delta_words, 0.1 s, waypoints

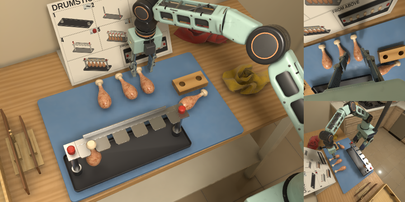R 22 935 779, -2 100 2, 92 1 40, 49. Base. Camera 1037, 5 82 57, 100 -6 0

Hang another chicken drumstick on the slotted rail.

R right 4 down 6 away 12 tipnear 1 tipright 1 B500500500
